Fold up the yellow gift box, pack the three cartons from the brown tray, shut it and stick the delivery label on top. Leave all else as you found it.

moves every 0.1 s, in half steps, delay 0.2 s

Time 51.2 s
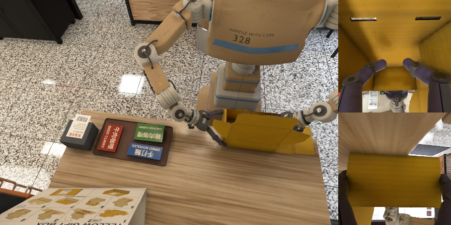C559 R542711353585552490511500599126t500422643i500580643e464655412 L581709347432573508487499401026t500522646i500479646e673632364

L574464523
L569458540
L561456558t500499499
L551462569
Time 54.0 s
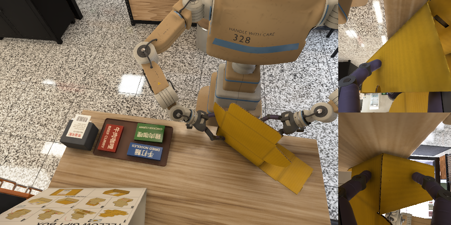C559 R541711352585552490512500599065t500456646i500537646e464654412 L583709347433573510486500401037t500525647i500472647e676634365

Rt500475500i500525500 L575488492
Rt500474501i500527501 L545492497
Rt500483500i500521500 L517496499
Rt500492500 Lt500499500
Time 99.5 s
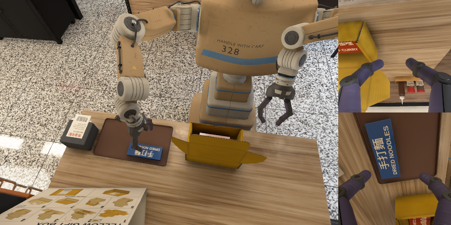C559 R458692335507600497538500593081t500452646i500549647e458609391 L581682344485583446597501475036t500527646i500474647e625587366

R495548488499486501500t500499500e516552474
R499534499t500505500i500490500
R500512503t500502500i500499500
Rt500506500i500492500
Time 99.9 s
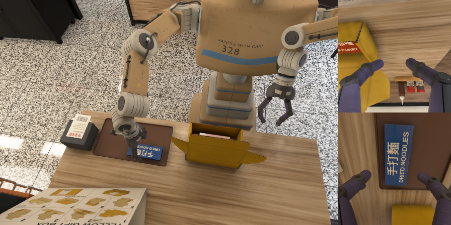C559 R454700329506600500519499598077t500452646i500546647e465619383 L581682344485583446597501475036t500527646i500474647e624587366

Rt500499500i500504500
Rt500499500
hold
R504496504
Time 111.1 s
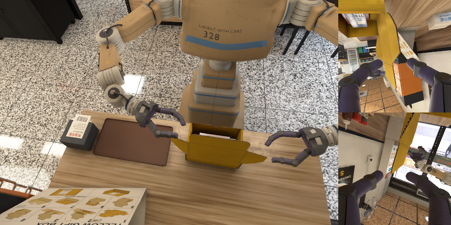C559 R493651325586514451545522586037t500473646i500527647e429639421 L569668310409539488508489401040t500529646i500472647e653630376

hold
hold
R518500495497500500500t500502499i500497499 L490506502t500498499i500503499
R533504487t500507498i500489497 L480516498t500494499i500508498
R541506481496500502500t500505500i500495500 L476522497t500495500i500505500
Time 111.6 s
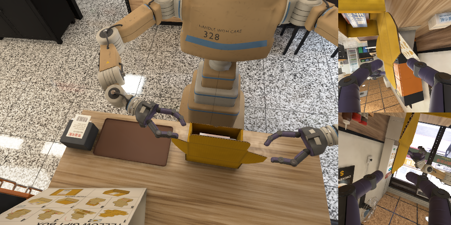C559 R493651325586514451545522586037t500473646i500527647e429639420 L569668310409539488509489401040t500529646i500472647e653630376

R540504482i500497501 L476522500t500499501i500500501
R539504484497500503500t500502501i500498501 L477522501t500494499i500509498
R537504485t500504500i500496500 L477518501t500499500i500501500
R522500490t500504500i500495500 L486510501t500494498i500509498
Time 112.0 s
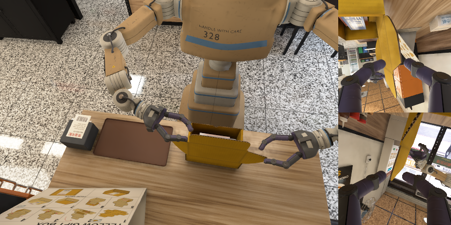C559 R502652321586514451545524586026t500478646i500521646e435640415 L563674309409539488508490401031t500524646i500477646e649634374

R508498500t500504500i500496500 Lt500502501i500496502
Rt500504500i500496500 Li500496501
Rt500504500i500495500 Li500495501
Rt500504500
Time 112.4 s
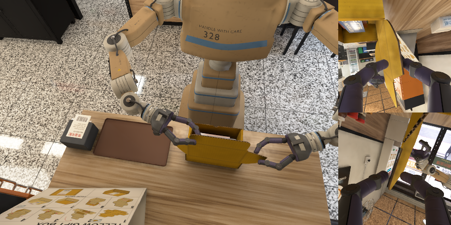C559 R506653318586514451544525586018t500482646i500516646e437641413 L561676308409539488508490401021t500520645i500482645e647635373

Rt500504500i500495500
Rt500504500i500495500
Rt500504500i500495500
Rt500504500i500495500
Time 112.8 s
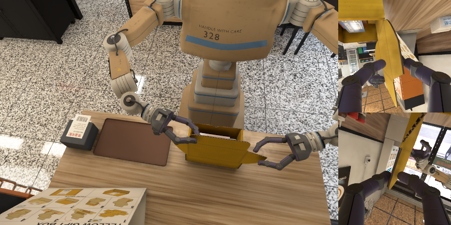C559 R506653318586514451545525586008t500487646i500512647e437641413 L561676308409539488509489401029t500523646i500478646e647635373

R500498506496500502500t500501500i500498499
R504500514479498511500t500508496i500486493
R506504527463494520500t500516491i500476486
R506506532456492525500t500521488i500471482
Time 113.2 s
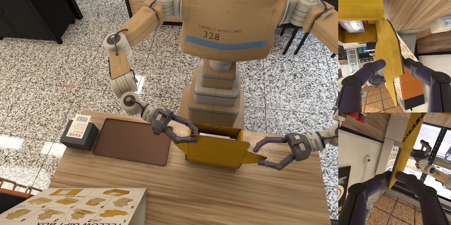C559 R506653319586514451544528585002t500490646i500508647e436641414 L561676308409539488509489401029t500523646i500478646e647635373

R503508532456492525500t500520489
R503514530456492525500
R503520527455494527500e488494511 L499498501
R503526524456494528500
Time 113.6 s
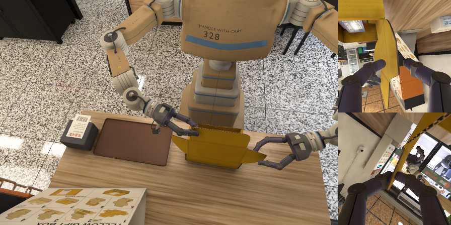C559 R507654324586514451534556575000t500491645i500506646e433641417 L561676309409539488509489401029t500523646i500478646e647635373

R501530520456494528500
R501538517456494528500i500474484
R501542511458494526500
R499540507456492528500
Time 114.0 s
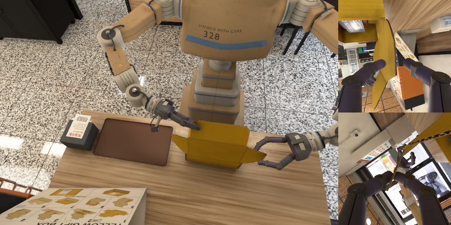C559 R508658330586513451515586549000t500491645i500504645e430640420 L561676309409539488509489401029t500523646i500478646e647635373

R499536507456492528500
R499536504455494527500
R497536500456494525500
R495536493455494527500
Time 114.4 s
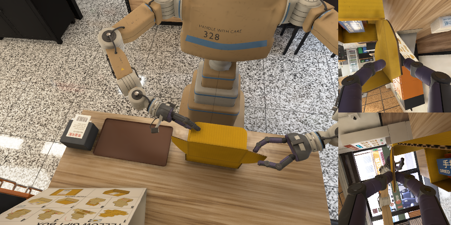C559 R508665331586514451495598519000t500492645i500505646e430641420 L561676308409539488509490401029t500523646i500478646e647635373

R495532488458494526500
R495532485456494528500
R496530486459494525500
R497522492475496516500
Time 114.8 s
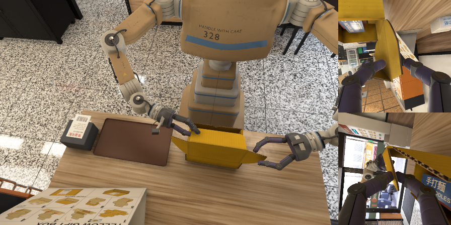C559 R508671329586513451479597489000t500492644i500505646e432643418 L561676308409539488509489401029t500523646i500478646e647635373

hold
hold
hold
Ri500472482
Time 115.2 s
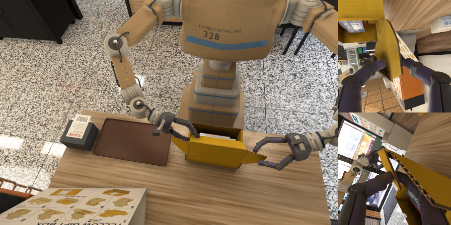C559 R508674327586513451469590469000t500492644i500506646e434645416 L561676308409539488509489401029t500523646i500478646e647635373

Rt500514493i500479487
R500506503506500500500t500505498i500492496
R499504504510502498500t500499500i500501500
R499500504511502497500t500497500i500503500
R496496504511502497500t500501500i500501500
R476488518518502492500t500500499i500502500
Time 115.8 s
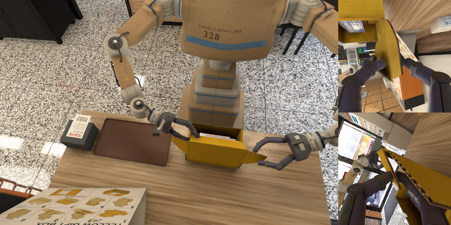C559 R507674327586513451470591472001t500489645i500507647e434644416 L561676308409539488509490401029t500523646i500478646e647635373

R451484534526504486500t500496499i500508500
R443482537530506484500t500490499i500512500
R448484531534506483500t500492500i500508500
R463484515541508481500t500491501i500510500
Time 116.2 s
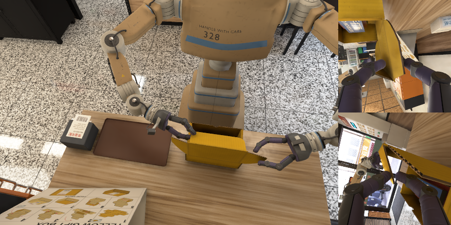C559 R502673330586514451475596484008t500485645i500509646e429643421 L561676308409539488509490401029t500523646i500478646e647635373

R477486501544508481500t500495501i500508500
R483484495546508482500i500508500
R483486495549510482500t500496500i500508500
R484488494549512482500
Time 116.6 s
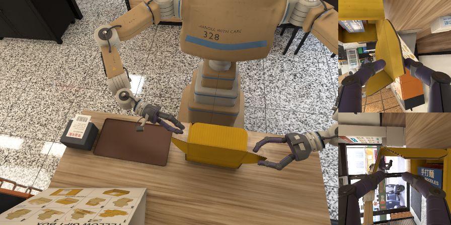C559 R494670334585517450489598513030t500475646i500521646e425641426 L561676308409539488509489401029t500523646i500478646e647635373

R485488492549512482500t500498500i500502500
R487490491549512482500
R490492491547512483500
R492496488547514483500
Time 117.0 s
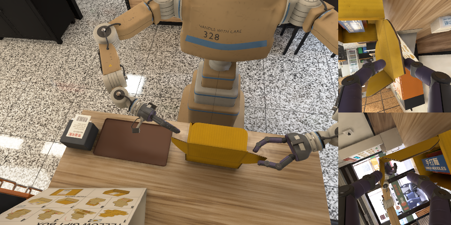C559 R490668332584523450504588548041t500471646i500528646e425639426 L561676308409539488509489401029t500523646i500478646e647635373

R494496486549514482500
R494500486547516483500
R496504486544516483500
R501510487544516483500t500505499i500492498
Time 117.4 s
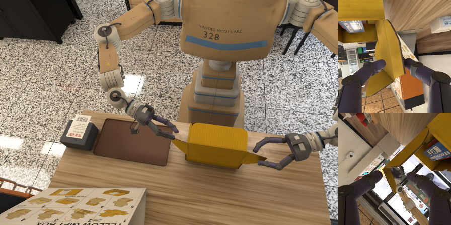C559 R488668329583529452521564574040t500471646i500528646e427638423 L561676308409539488509489401029t500523646i500478646e647635373

R505518488547518483500t500504500i500496500
R509526490547520483500t500504500i500496500
R512530492543518485500t500502500i500497500
R508518497526512491500t500509498i500486496
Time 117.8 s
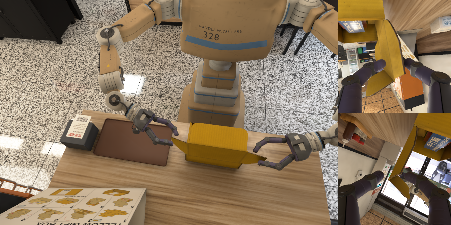C559 R487671326581535453537532587032t500475645i500523646e430638419 L561676308409539488509489401029t500523646i500478646e647635373

Rt500503499i500496499
R500498503t500508498i500489497
Rt500496502i500508503
Rt500501502i500504503 Lt500494500i500505500
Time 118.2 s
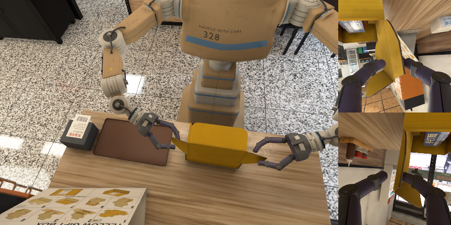C559 R489675324579539453547510588018t500481644i500516644e433639417 L561676308409539488509489401029t500523646i500478646e647635373

R500504500t500501502i500506502 L499500504
R501508499t500504500 L497502506t500494500
R501506499t500505500 Lt500494500i500505500
Rt500505500 Lt500494500i500505500
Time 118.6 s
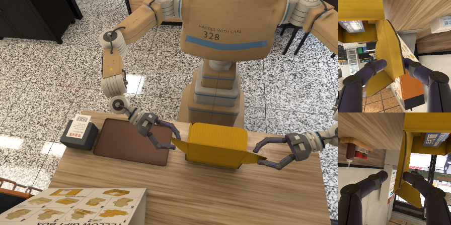C559 R489676324579539453547511588022t500481646i500520647e433640417 L561676309409539488509489401021t500519646i500481647e647635373

Rt500505500 Lt500494500i500505500
R502498504t500505500 Lt500494500i500505500
Rt500505500 Lt500499500i500505500
Rt500505500 L500498503i500505500
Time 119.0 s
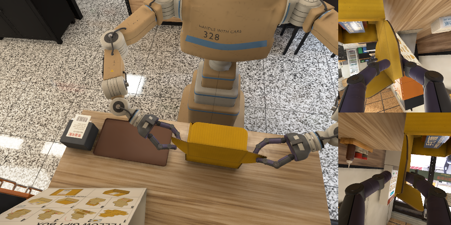C559 R489677323579539453547511588016t500488646i500521646e433640416 L560677309409539488509489401008t500511647i500486647e647635373

Rt500505500 Li500505500
Rt500504498i500492498 Li500505500
Rt500511494i500480493 Lt500498499i500501499
R503498505500502500500t500517490i500470487 L502498507500496500500t500490496i500512494
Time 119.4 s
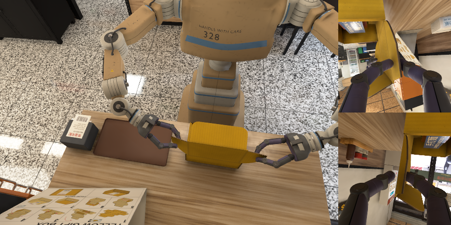C559 R489677323579539453547511588011t500493646i500521646e433640416 L560677309409539488509489401003t500511647i500491647e647635373

R508500521500518500500t500516491i500473487e471506533 L500500524499480501500t500482491i500522487
R515500540499538499500t500516491 L501500544500462503500t500478488i500528482e568498532
R524502551498548496500 L499502555502452504500i500527484e567500536
R527502548498552493500 L493502556500448506500
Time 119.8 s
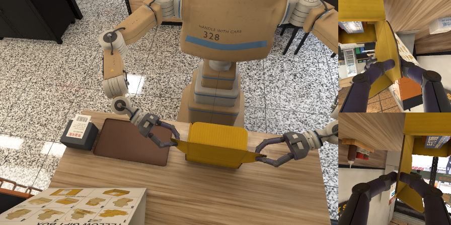C559 R489677324577539449551511585000t500499643i500512644e430641419 L560677310409538482514489402000t500509646i500494645e651635375

R530502538500552492500 L486504549502448507500
R537504533499552489500 L478506545505448510500
R543504527501552487500 L471508541508450512500
R546504520503550484500 L462508536509450514500
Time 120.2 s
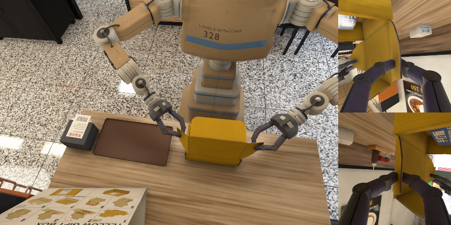C559 R494678333554536424579509561000t500499643i500513645e422646431 L560678320421536451550491414000t500509645i500495645e663636381

R552504511503550481500 L455508529511450515500e420522458
R556506507505548480500i500474486e568538432 L452508527512452516500
R542516516505532486500 L466518529511468512500
R527528530507514490500 L486530533510484507500t500482491i500528482
